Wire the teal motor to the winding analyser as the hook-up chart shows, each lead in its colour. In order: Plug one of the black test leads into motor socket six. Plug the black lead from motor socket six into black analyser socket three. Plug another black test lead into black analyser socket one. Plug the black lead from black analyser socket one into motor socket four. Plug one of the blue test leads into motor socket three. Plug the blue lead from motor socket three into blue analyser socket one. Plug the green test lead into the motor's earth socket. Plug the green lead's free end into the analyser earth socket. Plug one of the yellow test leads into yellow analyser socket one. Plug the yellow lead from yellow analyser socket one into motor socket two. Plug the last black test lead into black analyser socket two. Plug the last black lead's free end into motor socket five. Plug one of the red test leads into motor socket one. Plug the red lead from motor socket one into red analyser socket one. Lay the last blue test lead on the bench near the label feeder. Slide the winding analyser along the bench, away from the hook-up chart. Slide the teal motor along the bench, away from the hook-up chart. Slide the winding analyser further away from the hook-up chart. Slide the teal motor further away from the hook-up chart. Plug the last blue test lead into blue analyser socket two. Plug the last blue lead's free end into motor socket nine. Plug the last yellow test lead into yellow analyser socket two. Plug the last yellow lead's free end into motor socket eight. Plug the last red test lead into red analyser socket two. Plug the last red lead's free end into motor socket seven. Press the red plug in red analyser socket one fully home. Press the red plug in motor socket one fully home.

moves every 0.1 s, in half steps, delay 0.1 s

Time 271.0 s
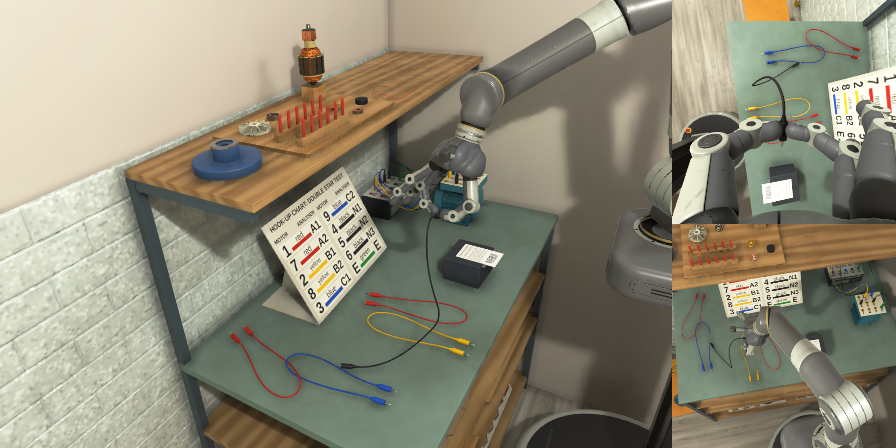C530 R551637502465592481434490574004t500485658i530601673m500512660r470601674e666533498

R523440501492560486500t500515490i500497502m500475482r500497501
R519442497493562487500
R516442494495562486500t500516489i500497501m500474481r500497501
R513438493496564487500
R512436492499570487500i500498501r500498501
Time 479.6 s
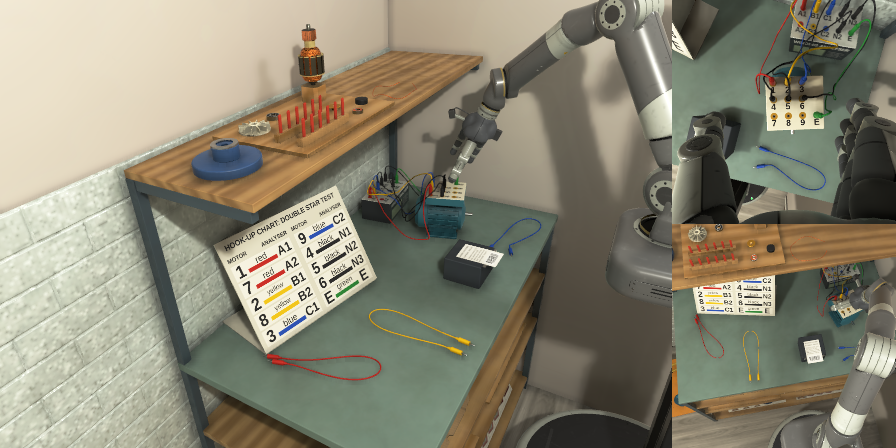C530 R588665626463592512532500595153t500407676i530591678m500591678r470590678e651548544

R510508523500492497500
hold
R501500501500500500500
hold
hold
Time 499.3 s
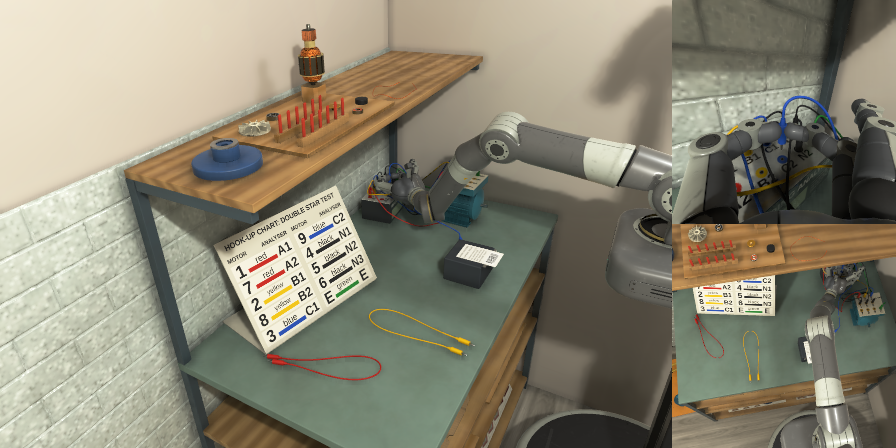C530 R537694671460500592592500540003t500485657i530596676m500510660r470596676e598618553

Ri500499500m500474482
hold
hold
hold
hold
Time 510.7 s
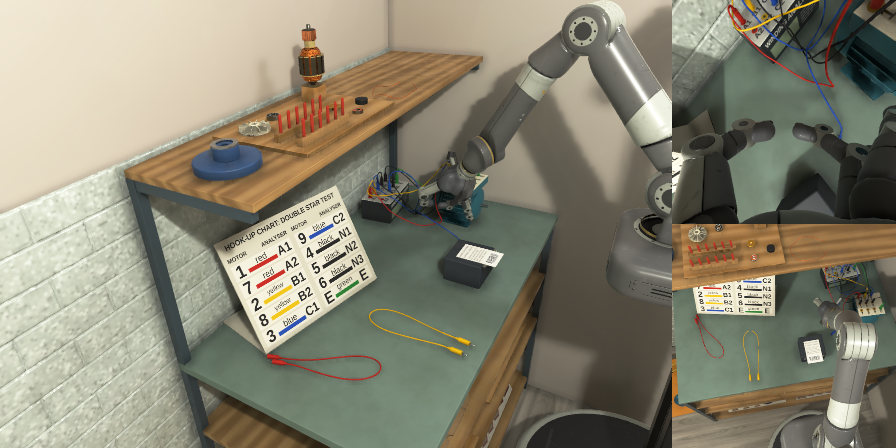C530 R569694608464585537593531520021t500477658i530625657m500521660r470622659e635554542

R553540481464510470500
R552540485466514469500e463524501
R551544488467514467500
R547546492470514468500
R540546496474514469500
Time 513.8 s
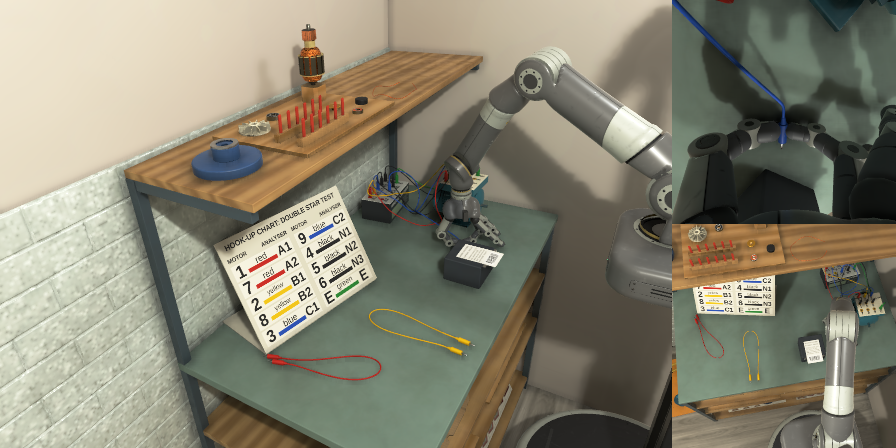C530 R589727606505600500600495501005t500484657i530622659m500512659r470619662e616580554

Rt500505498i500492506m500491496
Rt500503499m500495498r500497502
Rt500502500i500498501m500496499r500498501
Ri500502499r500499500
R500488497503498503500
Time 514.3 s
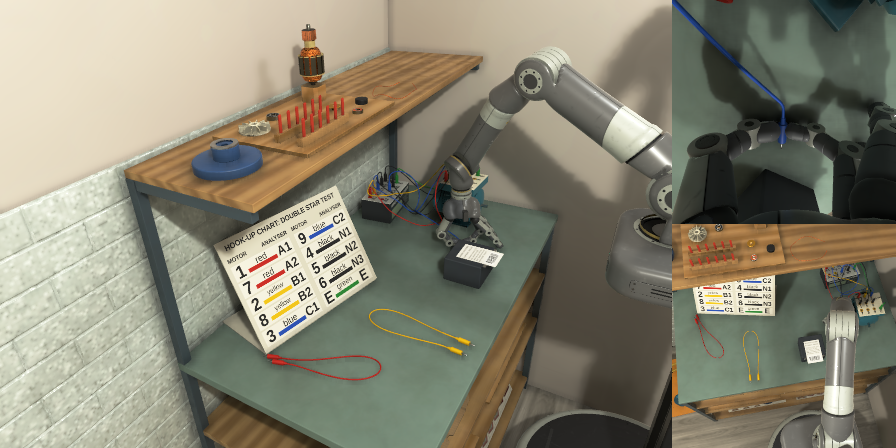C530 R589727606505600500600495501005t500483657i530613666m500512660r470614666e616580554

R499466496507498505500t500502499i500503498r500502498
R498442489514492509500t500503499m500495498r500503498
R497426481523484514500t500504498r500502499
R501426480530478518500m500494497r500500501
R510438488532474520500t500505497i500499501m500493496r500498502
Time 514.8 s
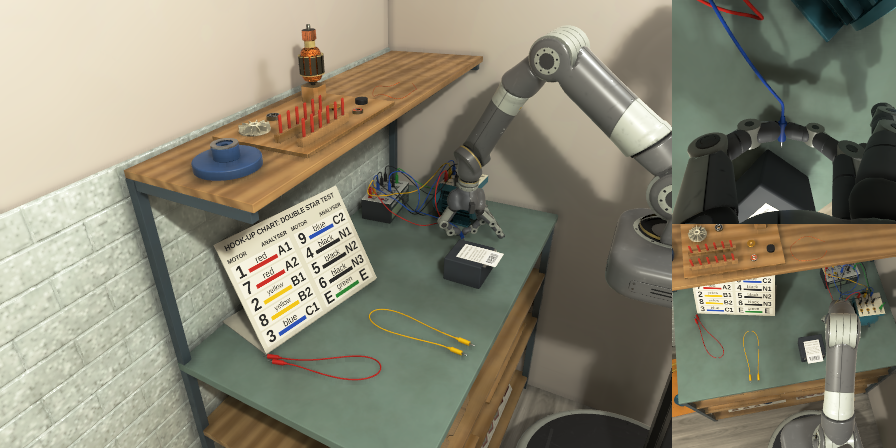C530 R588711603493598517599505513004t500484658i530616664m500511660r470617664e623563543

R523450501530474518500
R535460517532476517500t500506497i500497502m500491495r500499500
R543466529532478517500
R551472538529480517500t500507496m500490494r500498501
R557476548529482517500i500498501m500489494r500497502e582490542
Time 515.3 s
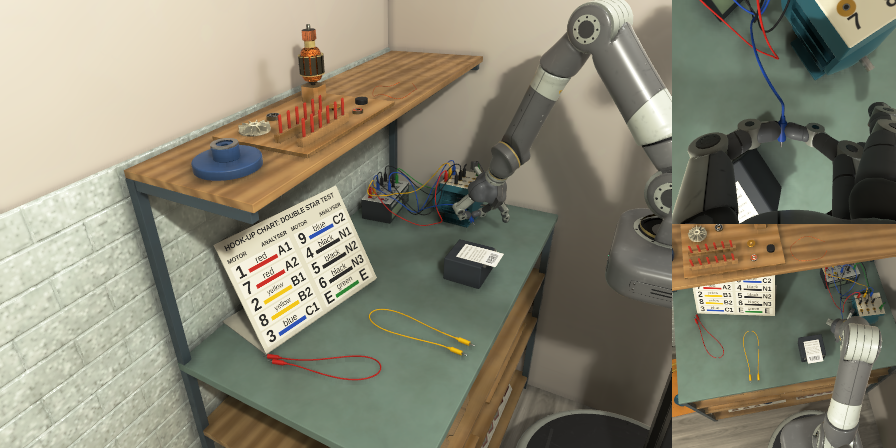C530 R597700609471586541592513538004t500484658i530613666m500511660r470614665e643552545

R561476555530486518500e573500541
R561476558530488518500t500508496i500497502m500487493r500497502e566508542
R562476562532490517500t500509495r500497502
R562474565535494517500i500497502m500486492r500497502
R558470566536496516500
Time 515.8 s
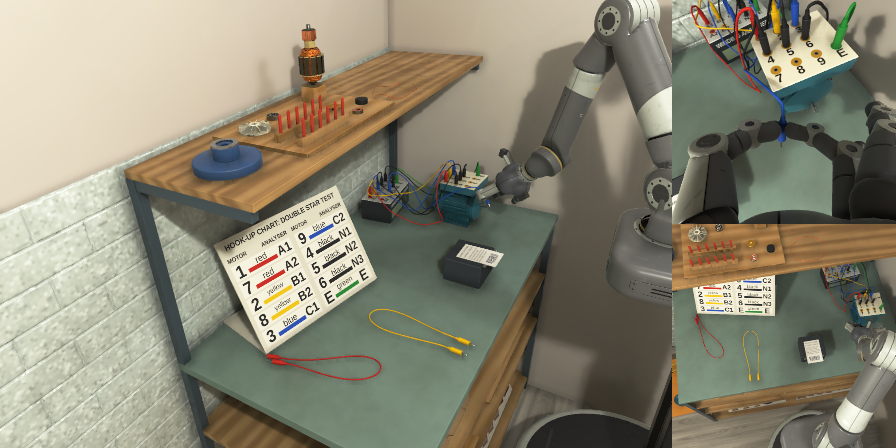C530 R614692626454565560585513552004t500484658i530609668m500511660r470610668e660554555

R547466563536498516500t500510494i500498501m500484490r500497502
R534458561539502516500t500511494i500498501r500497502
R519450556539504516500i500497502m500483490r500497502
R499444550540506514500t500512493m500482489r500497502
R481442542540506514500
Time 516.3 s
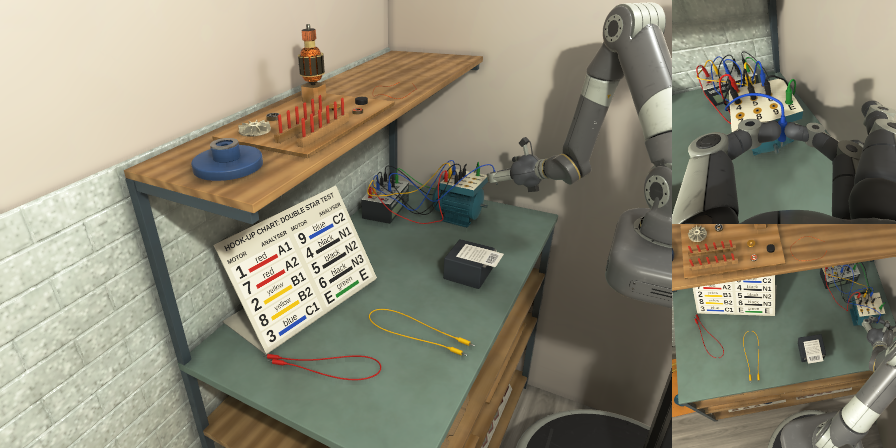C530 R621678642447533578584505554004t500484658i530606671m500511660r470606671e668560564

R462444535540508514500i500498501m500480488r500497501
R451464532536508516500t500513492i500497501m500480487r500497501
R446496527530506515500
R455526522522504512500t500514491i500498501m500478486r500498501
R474542516i500498501m500478485
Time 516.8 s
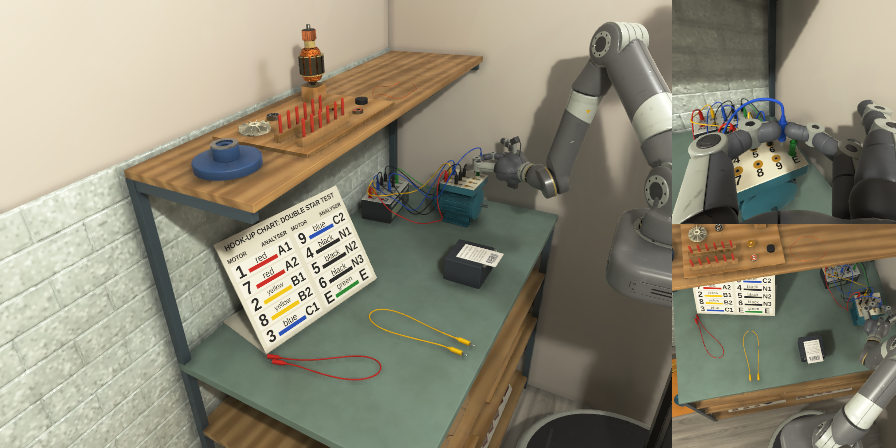C530 R609672650449502586586500551004t500484658i530602672m500511661r470602672e665575576

R487536509t500515491i500498502m500477485r500498502e489546526
R494516503501500501500e491522511
R499504499t500516490i500497502m500476483r500497502
hold
R500500500t500516489m500474482
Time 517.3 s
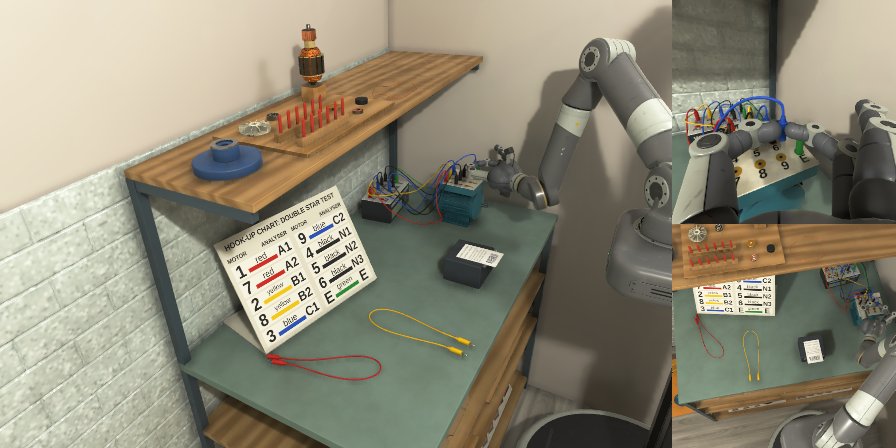C530 R607677651449500586586500551004t500484658i530600674m500511661r470600674e664581580

R500508497i500497501r500498501
R503522492t500517489m500473481r500497501
R505526493i500497501
R501518501
R495510507r500498501
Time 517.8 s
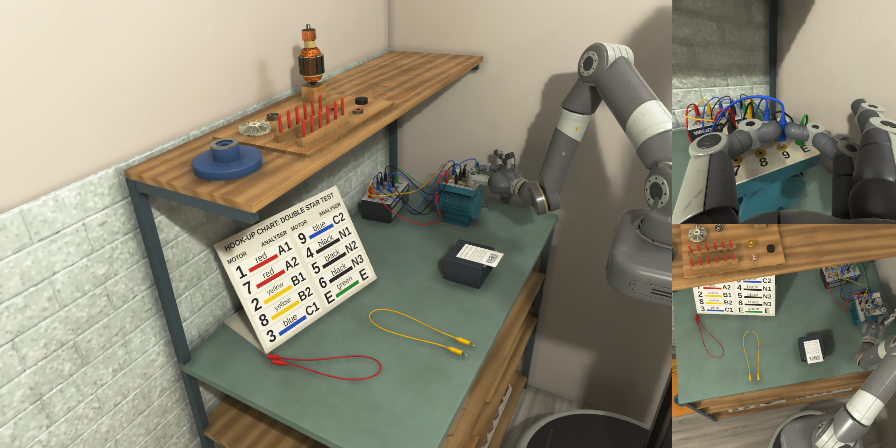C530 R608681650449500586586500551004t500484658i530596676m500511661r470596676e665584581

R495508507
R497508506
R500510500
R501510499
R501512499
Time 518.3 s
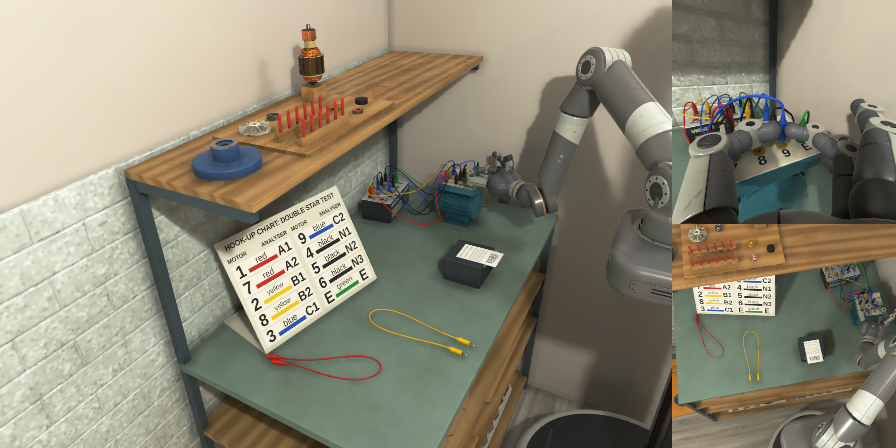C530 R607683651449500586586500551004t500484658i530595676m500511661r470594677e664587583

R501512499
R501510499
hold
hold
R500504500t500513491i500499500m500479486
R500500500t500505497i500499500m500492496
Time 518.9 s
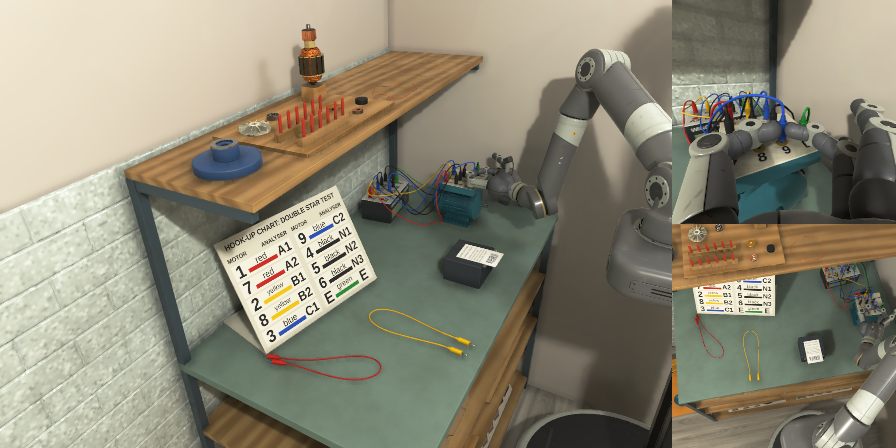C530 R607684651449500586586500551004t500484658i530595676m500511661r470594677e664588583

Rt500499500i500501500m500501500
R500496500t500498500i500501500m500502500
R499480501t500496500m500504500
R497464503t500495500m500505500
R499474499t500495500i500514492m500505500r500515492
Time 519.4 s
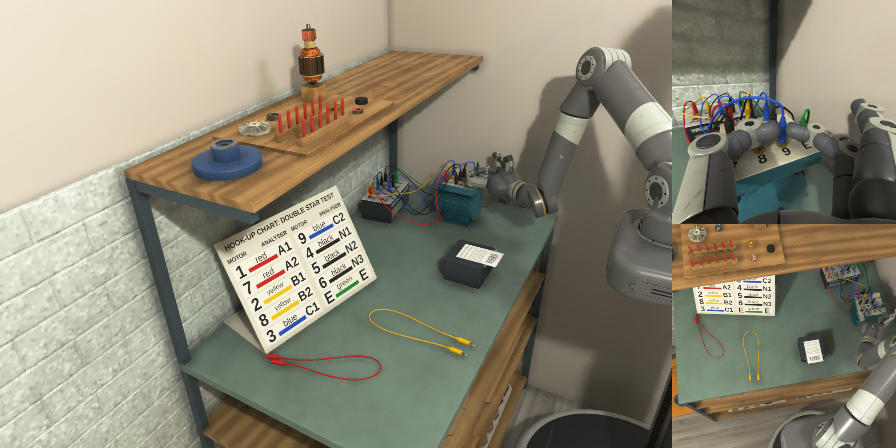C530 R607682651449500586586500551007t500483658i530596676m500513661r470594677e664586582

Rt500499499i500517491m500504499r500520489
Ri500517490m500502499r500523485
R500500503i500515489r500516489
Rt500506500i500514489m500495500r500512490
Rr500507494
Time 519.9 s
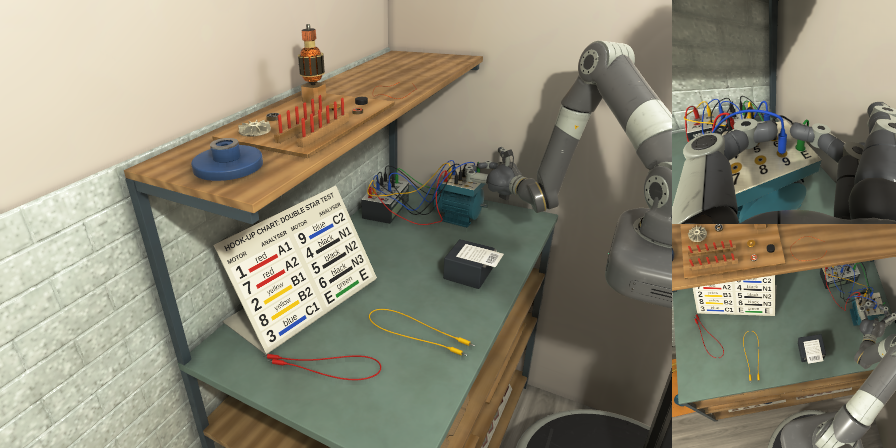C530 R607679651449500586586500551015t500480658i530614665m500518660r470618663e664583581

Rm500495500
Rt500504500i500501499m500495500
Rt500503500m500495500
Rt500504500m500495500
Rt500504500m500496500
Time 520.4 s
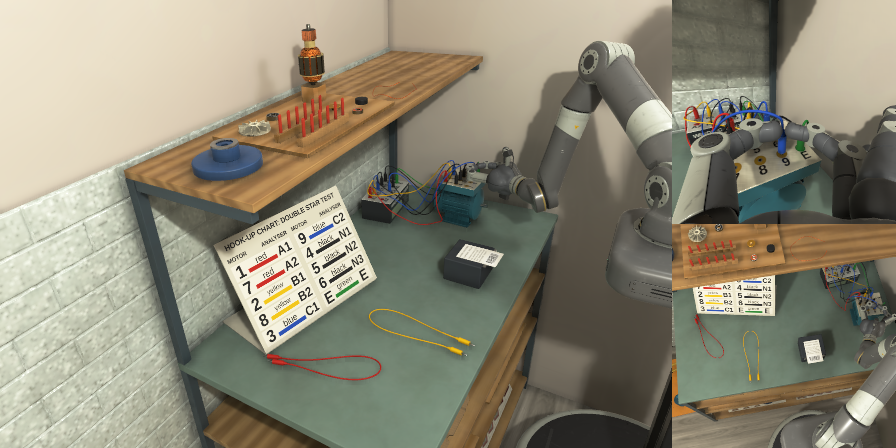C530 R607679651449500586586500551000t500486658i530625657m500510660r470621660e664583581

R500506500t500504500m500496500
R501514499t500505499m500499499
R501520499t500503497i500499501m500493496r500503497e494516508
R501524499t500504496i500496504m500492495r500501499
R503528497t500505496i500494505m500490495r500500499
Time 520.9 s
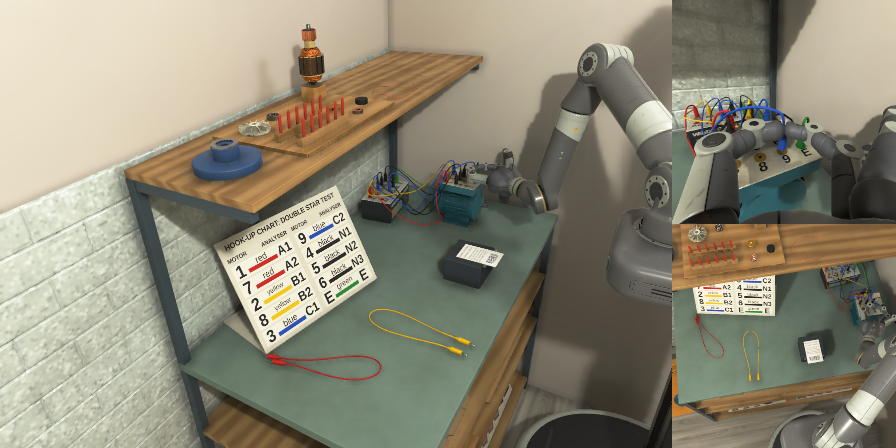C530 R607680651449499586586500551000t500488659i530624657m500509661r470620661e664585582

R504534496497502500500m500490494r500499500
R503528497t500506496i500496503m500489494
R504528496t500507496i500495503r500502498
R502528496i500494504m500488493r500503497
R499528496
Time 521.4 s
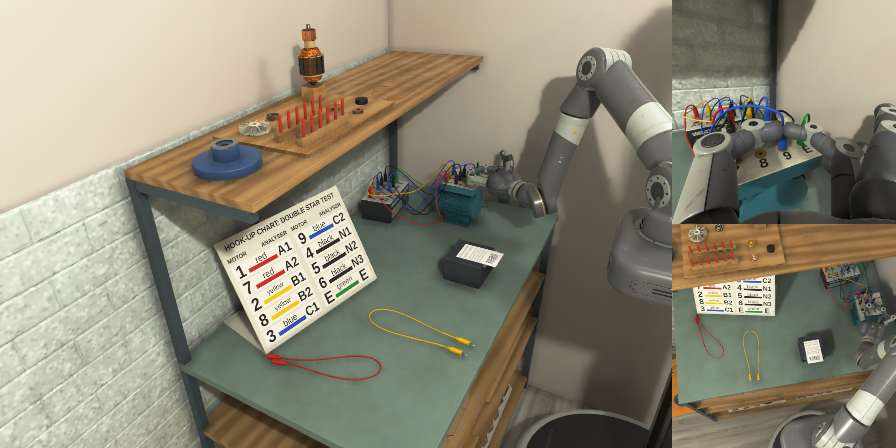C530 R607682650449498586586500551000t500488659i530617663m500509661r470614666e664587583

R500528500t500508495i500496503m500486492r500504497
R503528503
R506528503t500509494i500497502m500485490r500504497
R507526502
R506518500t500510494i500497502m500483490r500500499
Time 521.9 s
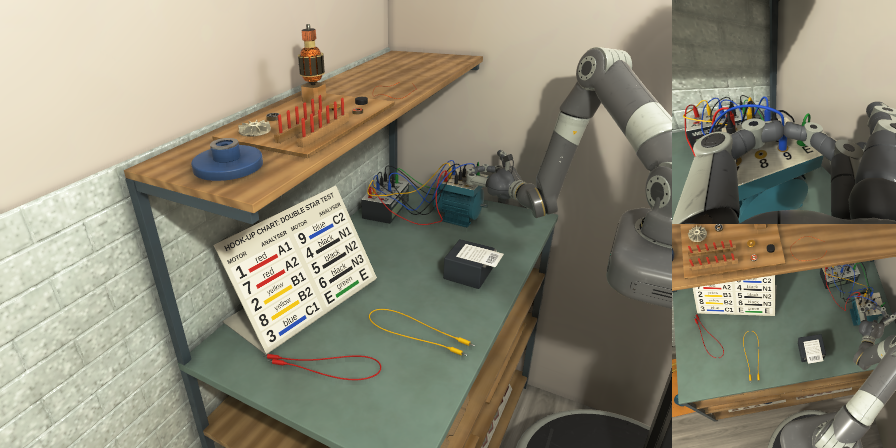C530 R607682650449498586586500551000t500488659i530611668m500509661r470615665e664587583

R503510497
R501508499t500511493i500497502m500482489
Rm500481487r500502498
Rt500512492i500497502
Rm500480487r500504497
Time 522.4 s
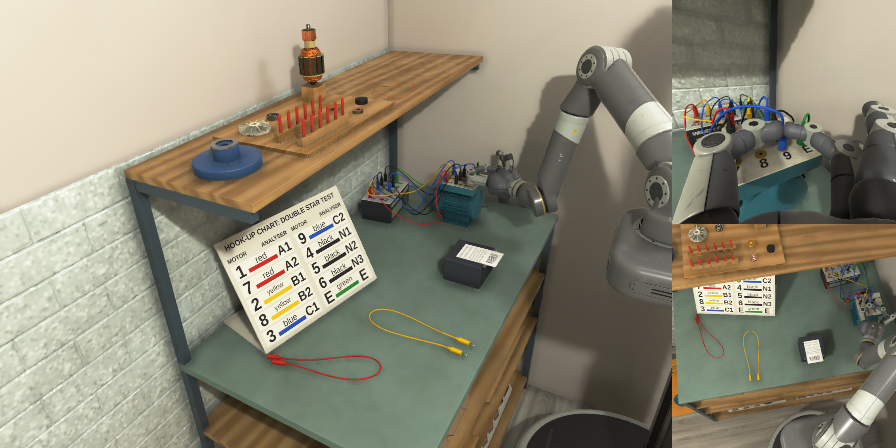C530 R607681650450499586586500550000t500488659i530607670m500509662r470609670e664586583

Rr500505496
R501502499t500507494i500504498m500487490r500510493
R500496500t500497498i500513491m500501496r500508494
Rt500490500i500516489m500511498r500515488
Rt500489501i500514489m500513499r500511491
Rt500491500i500509493
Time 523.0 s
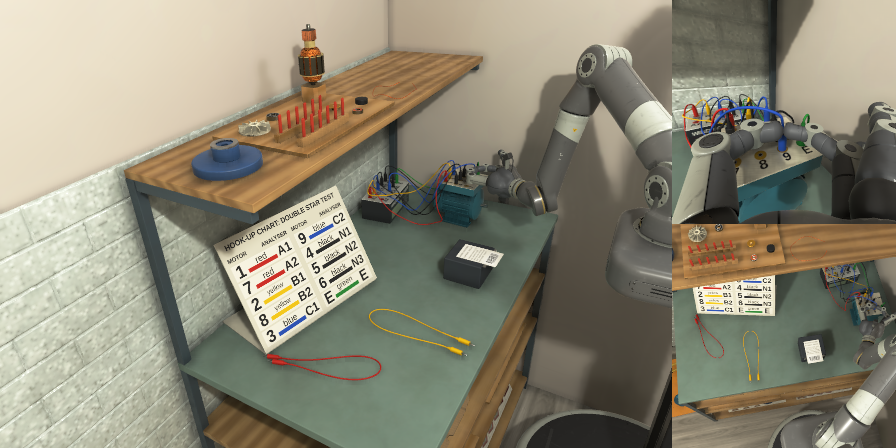C530 R607681650450500586586500550007t500483658i530619662m500513659r470617664e664585582

R501498499m500505501
R505498490t500499499r500503497
R511496479
R521494467m500499500
R529492455r500503497
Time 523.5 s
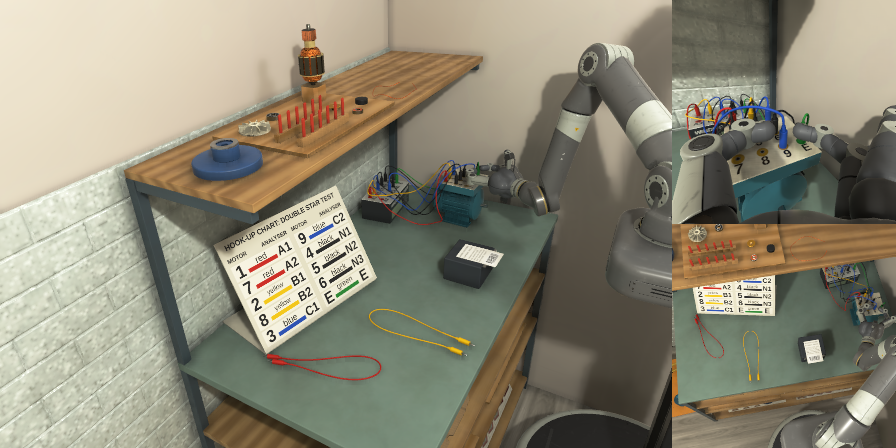C530 R608680648450500586586500550021t500477657i530625657m500521660r470623659e665584582

R532490440e523488495
R534490436e524490497
R523494460
R508498488
hold
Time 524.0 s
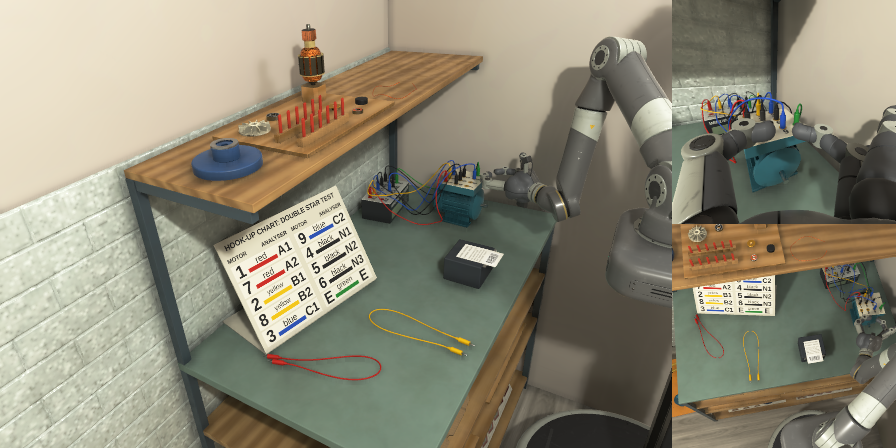C530 R616678634450501587587500550020t500477658i530625657m500520660r470622659e671581581

hold
R491494487493498498500
R480490475483498494500
R463490472476498489500
R452492474471498486500
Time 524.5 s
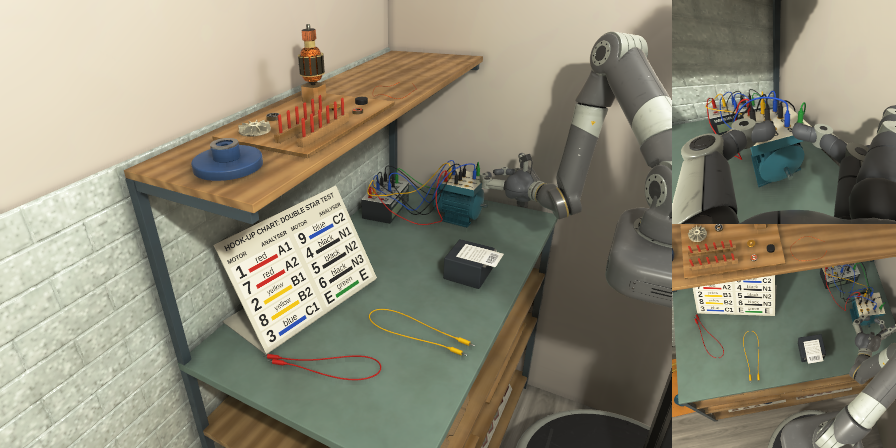C530 R613677631449509586586502551020t500477658i530625657m500520660r470622659e666572574

R449496477468496486500
R450498478468496486500
R453498481470494485500
R453498481471492483500
R457500480471492483500
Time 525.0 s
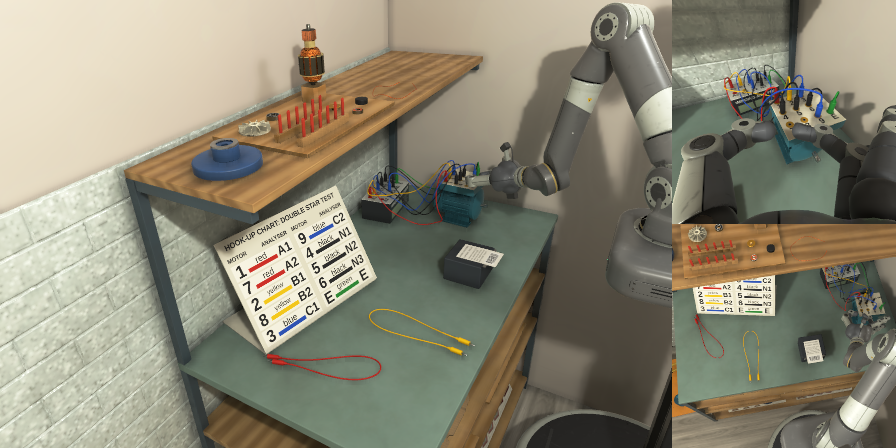C530 R601677625449536578584505553020t500477658i530625657m500520660r470622659e659557559

R458500478471490483500
R459500476471488483500
R459500473471488480500
R459502467471488480500
R459502461471486480500
